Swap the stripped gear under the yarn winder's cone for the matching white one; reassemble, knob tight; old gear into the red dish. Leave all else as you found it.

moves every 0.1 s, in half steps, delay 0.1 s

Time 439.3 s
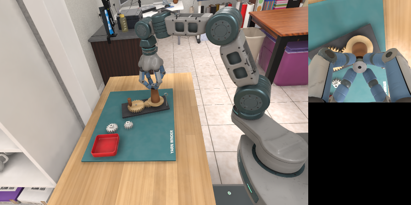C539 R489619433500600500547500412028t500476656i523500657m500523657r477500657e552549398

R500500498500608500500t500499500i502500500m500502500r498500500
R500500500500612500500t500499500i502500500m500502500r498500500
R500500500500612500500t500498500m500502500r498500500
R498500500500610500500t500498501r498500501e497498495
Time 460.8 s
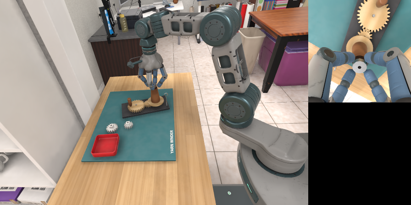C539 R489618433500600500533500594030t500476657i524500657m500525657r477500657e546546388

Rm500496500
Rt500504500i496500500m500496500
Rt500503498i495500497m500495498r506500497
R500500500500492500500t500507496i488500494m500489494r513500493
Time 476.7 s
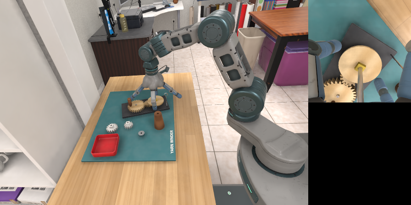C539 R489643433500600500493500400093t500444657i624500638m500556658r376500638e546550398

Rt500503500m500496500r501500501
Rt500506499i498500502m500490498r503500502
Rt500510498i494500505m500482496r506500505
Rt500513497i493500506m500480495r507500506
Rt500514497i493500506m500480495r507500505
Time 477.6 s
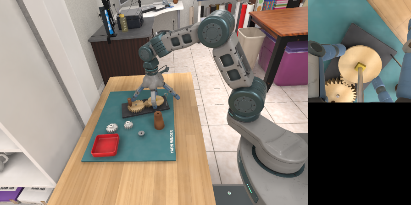C539 R489643433500600500493500400078t500452657i613500647m500549657r387500647e546550398

R500480500i493500505r507500504
R500460500i494500504r507500504
R500446500i497500502r508500504e515494497
R500442500i500500499r507500504
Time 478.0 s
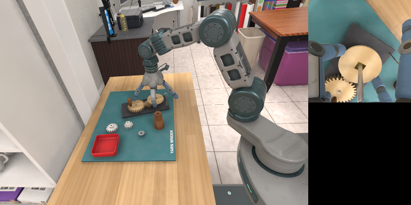C539 R489639433500600500493500400078t500452657i606500652m500549657r395500652e547550397

R500440500
R500438498i499500500r504500502
R500440498i495500503
R500442498i493500504
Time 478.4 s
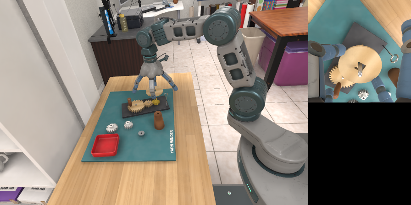C539 R489626433499600500493500400078t500452657i605500652m500549657r401500655e550548396

R500450484
R503462464
R506478433
R507496411
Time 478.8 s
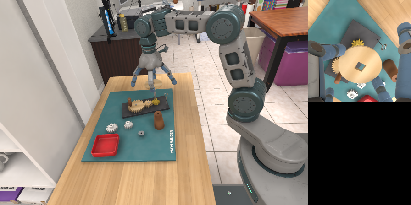C539 R489615427499600500493500400078t500452657i599500655m500549657r403500656e553545391

R506512399
R506522399
R506534405
R507544413
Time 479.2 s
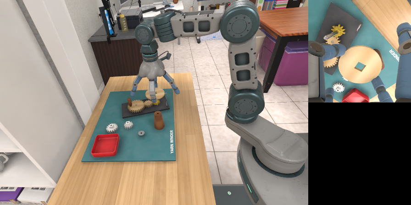C539 R491618406499600501493501400078t500452657i599500656m500549657r403500656e559542382

R505546437
R505542464
R502526484
hold
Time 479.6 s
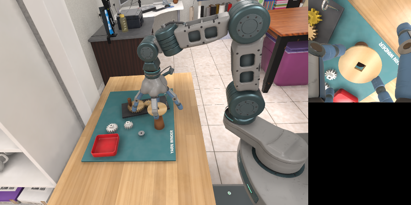C539 R492627395500600500493500400078t500452657i599500656m500549657r403500656e560542380

hold
hold
hold
hold
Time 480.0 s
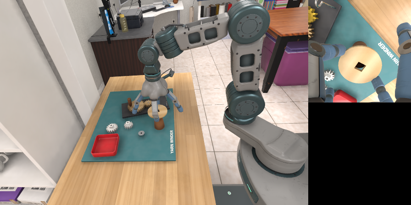C539 R492627394500600500493500400078t500452657i599500656m500549657r403500656e560542380

R501512502
R501520502
R500516502
hold
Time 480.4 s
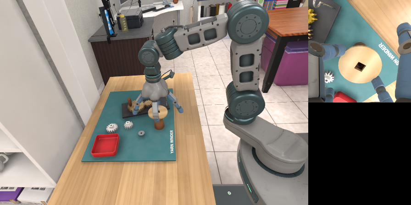C539 R492630395500600500493500400078t500452657i599500656m500549657r403500656e559542380

hold
Rt500512497i499500500
Rt500505500i498500500m500489499
Rt500487505i497500501m500508505r502500501
Rt500466503i497500501m500527504r503500501
Rt500461500i497500501m500543499
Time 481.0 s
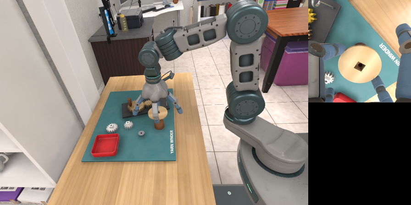C539 R492630395500600500493500400086t500446660i596500656m500551660r403500656e559542380

Rt500471497m500537497r503500501
Rt500486497i498500501m500523496
Rt500492498m500510497
hold
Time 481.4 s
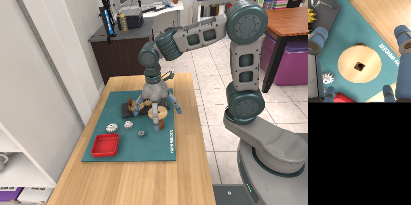C539 R492630395500600500493500400160t500409658i594500657m500591658r406500657e559542380

R500498500m500502499
R500484500
R500468502500498500500t500506500i494500500m500494500r507500500
R498452518500494500500t500512500i488500500m500488500r513500500
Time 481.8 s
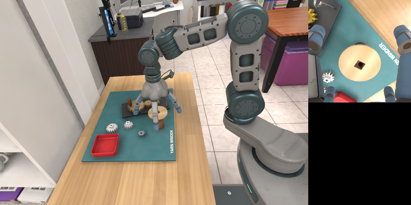C539 R492628395500600500494500400160t500406657i593500657m500593657r407500657e559542380

R497444538500490498500t500512500i488500500m500488500r512500500
R497444563500488498500t500511500i489500500m500489500r511500500
R494452583500488500500t500511500i489500500m500489500r512500500
R494462595500488500500t500511500i489500500m500488500r512500500
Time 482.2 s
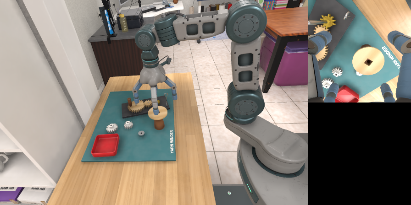C539 R491615407500600500502500400136t500423658i578500658m500578658r423500658e558543383

R493470597500486500500t500511500i489500500m500489500r511500500
R493482597500486500500t500511500i489500500m500489500r511500500
R493496589500486500500t500511500i489500500m500489500r512500500
R494514567502488500500t500511500i489500500m500489500r512500500
